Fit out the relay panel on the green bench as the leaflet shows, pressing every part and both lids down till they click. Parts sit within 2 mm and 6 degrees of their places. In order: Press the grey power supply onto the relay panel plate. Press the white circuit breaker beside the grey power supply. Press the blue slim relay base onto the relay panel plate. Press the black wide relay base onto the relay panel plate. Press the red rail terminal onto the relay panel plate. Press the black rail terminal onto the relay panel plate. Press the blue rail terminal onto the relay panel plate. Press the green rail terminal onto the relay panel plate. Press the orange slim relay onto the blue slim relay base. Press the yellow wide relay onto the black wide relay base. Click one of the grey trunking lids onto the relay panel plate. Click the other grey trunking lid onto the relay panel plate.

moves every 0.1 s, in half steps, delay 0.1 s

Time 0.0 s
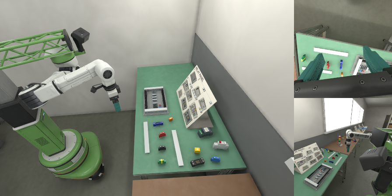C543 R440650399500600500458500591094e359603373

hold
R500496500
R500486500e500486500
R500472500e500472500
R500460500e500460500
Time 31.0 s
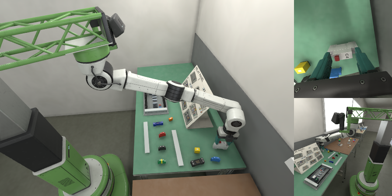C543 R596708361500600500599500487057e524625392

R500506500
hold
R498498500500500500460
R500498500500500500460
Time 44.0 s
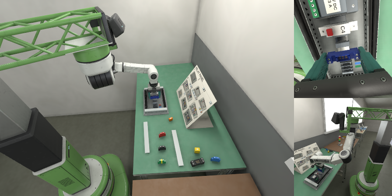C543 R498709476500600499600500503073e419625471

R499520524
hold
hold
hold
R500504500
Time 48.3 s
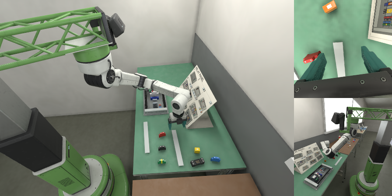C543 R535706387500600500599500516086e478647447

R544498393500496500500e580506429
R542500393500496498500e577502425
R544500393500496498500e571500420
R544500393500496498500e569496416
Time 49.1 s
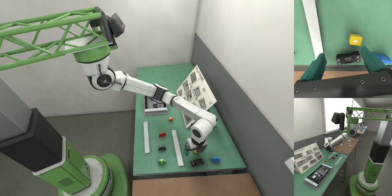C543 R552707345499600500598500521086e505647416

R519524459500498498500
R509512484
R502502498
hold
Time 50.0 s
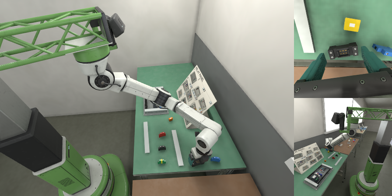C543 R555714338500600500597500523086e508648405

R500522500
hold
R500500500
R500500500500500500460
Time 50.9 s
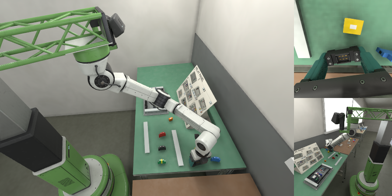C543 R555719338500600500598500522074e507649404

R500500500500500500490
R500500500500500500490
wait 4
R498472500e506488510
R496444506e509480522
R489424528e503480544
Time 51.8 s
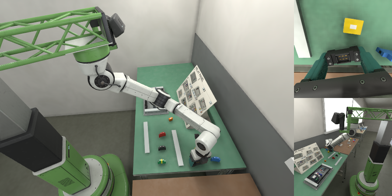C543 R555717338500600500598500522073e508648405

R478424551500502500500
R467446577
R457476595500504502500
R455496603500504502500
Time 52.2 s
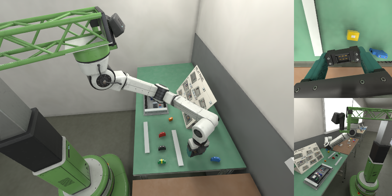C543 R551703348501600500598499521073e505646417

R452502604500506502500e435506588
R452504604
R452504606502504500500
R453506604502504500500
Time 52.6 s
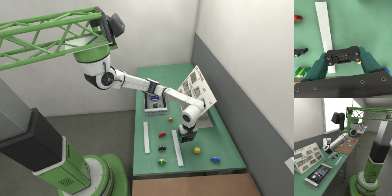C543 R542703370500600499598500518073e491648436

R455506605500506502500
R455506605
R455504605500504502500
R453504604502504500500e416472559
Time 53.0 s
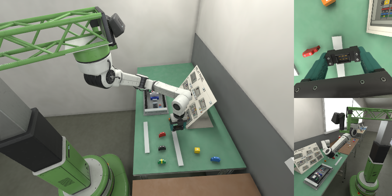C543 R532704392500600500599500514073e474647451

R452504604502504500500
R454504605500504502500
R455504603500504502500
R454504605500504500500
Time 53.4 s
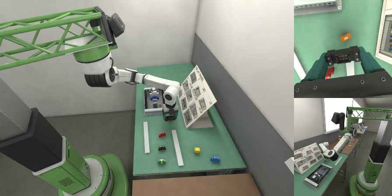C543 R521705417500600500599500511073e451639464

R454502605500504500500
R454504605500504500500
R455504603500504500500
R455504603500504500500
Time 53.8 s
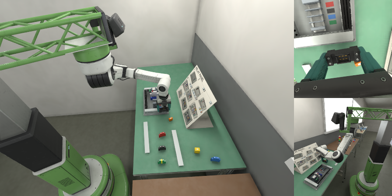C543 R513706436500600500600500508073e438634468

R455504603500504500500
R455506603500504500500
R457510599500504500500
R465520577502504500500
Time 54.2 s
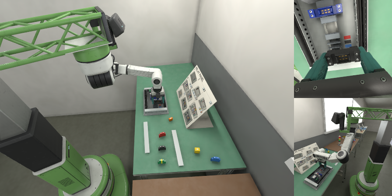C543 R503707458500600500600500505073e424628470

R476528551
R489520526
R498508508
R500500500
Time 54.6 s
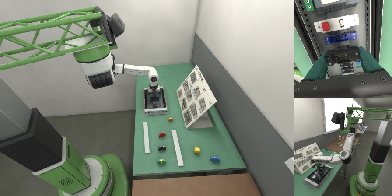C543 R498712470500600500600500503073e419628469

hold
hold
R500504500
R502510500
R502518500
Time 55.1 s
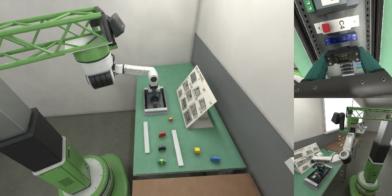C543 R498712470500600501600500503073e419628469

R500526500
R500532500
R500530502500500500500
R500520502
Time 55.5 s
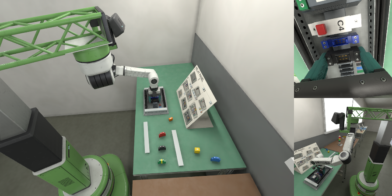C543 R498717470500600500600500503073e420631468

R500518502
R498506502
R498496502
R498494502
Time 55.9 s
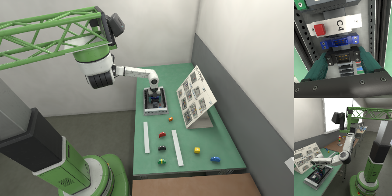C543 R498718470500600500600500503073e420631468

hold
hold
R500494502500500500510
R500494502500500500509
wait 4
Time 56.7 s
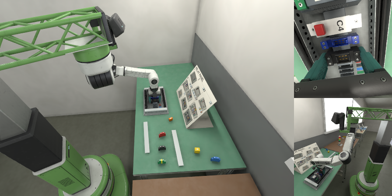C543 R498717470500600500600500503079e420631468

R500488496
R500466490
R503450468500498500460
R506448436500494500500e500484508
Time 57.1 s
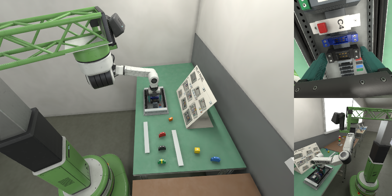C543 R498714469500600500600500503082e419629469

R511460410500492500500e510496504
R511478398500492500500
R512490392498492500500
R512494392498492500500
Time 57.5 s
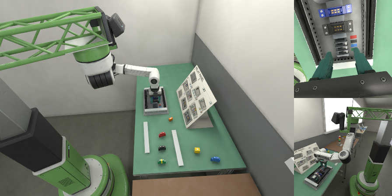C543 R500706453500600501600500508046e421628470

R512494392500492500500
R512496392500490502500
R512496392500490502500
R512494392500492500500
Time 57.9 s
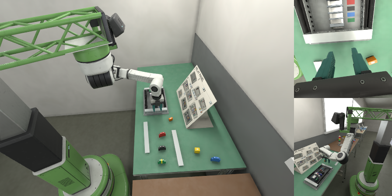C543 R502704430500600500599500515042e429636467

R512494390500492500500
R512494392500490500500
R514496392500490500500
R512498392500492500500e566556446
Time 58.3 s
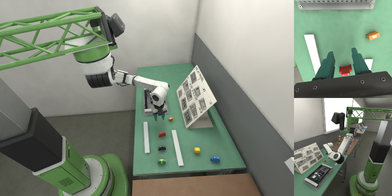C543 R505703404500600500597500523042e446648459

R509508406500494500500
R506520432500494500500
R505522460
R503512482
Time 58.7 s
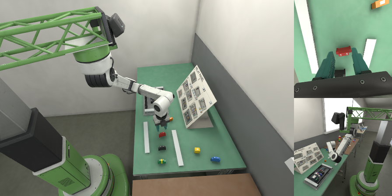C543 R507705388500600501596500527042e453655451

hold
hold
R500514500
R500528500
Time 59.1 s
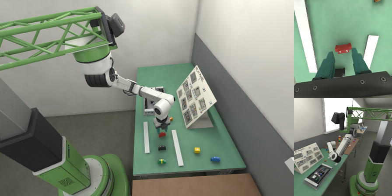C543 R507707385500600500596500527042e455656449

R500536500
R502534500
R502520500
hold
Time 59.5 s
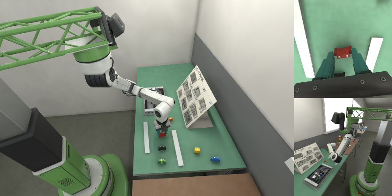C543 R507714385500600500596500527042e453657448

R500500502
R500500502500500500460
R500500500500500500460
R500500500500500500460
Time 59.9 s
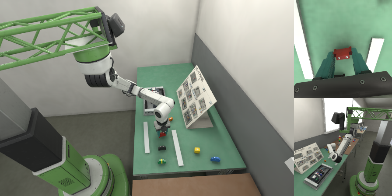C543 R507714386500600500596500527042e453657448

hold
R498500500500500500460
hold
hold
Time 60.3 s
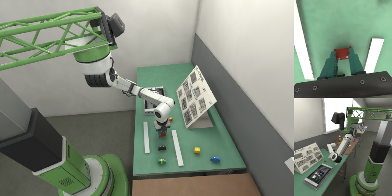C543 R507714386500600500596500527029e453657448

R500500500
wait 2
R500478512500502500500
R497458528
R492456560500506500500
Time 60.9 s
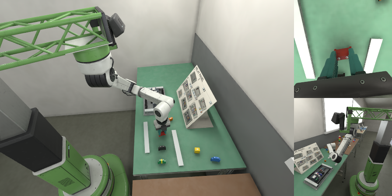C543 R507711387500600500596500526029e453656449

R489466588500508500500e450454552
R486476606500510500500
R486484610500510500500
R486490610500510500500
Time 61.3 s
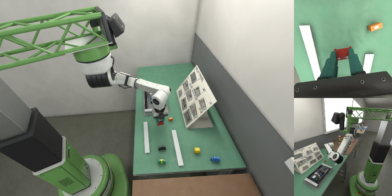C543 R505705406500600500598500520029e444647459

R486490610500510500500
R484490610500510500500
R484488610500510500500
R486488610500510500500e447456516
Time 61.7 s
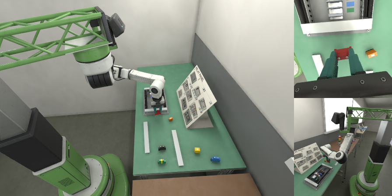C543 R502703429500600500599500513029e431635468

R486490610500510500500
R486498610500510500500
R487506604500508500500
R489524578500506500500
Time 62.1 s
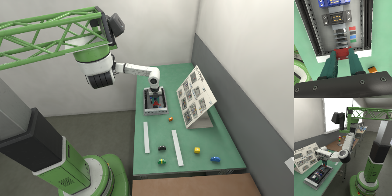C543 R499702453500600500600500506029e421626471

R492536546502504500500
R497528520
hold
hold
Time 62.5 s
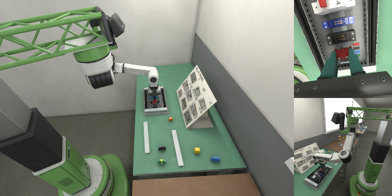C543 R498707462500600500600500503029e419626470

hold
R500504498
R500510498
R500520500
R500528500
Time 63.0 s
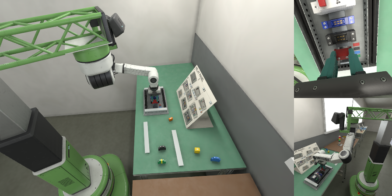C543 R498708461500600500600500503029e419626470

R500532500
R500532500
R500528500500502500500
R500518502
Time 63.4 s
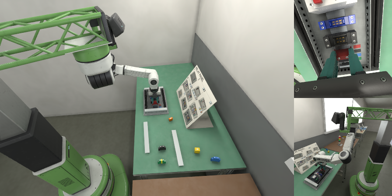C543 R498713461500600500600500503029e420629469

R498508502
R498498500500500500500
R498496500
hold
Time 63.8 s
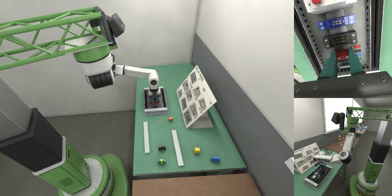C543 R498713461500600500600500503029e420629469

hold
R500496500500500500510
R500496500500500500509
hold
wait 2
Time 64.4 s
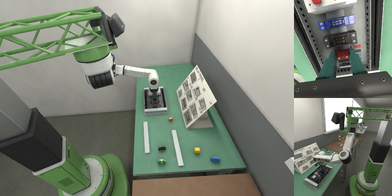C543 R498712461500600500600500503038e419628469

hold
R500488494
R501468482
R503460456500498500504
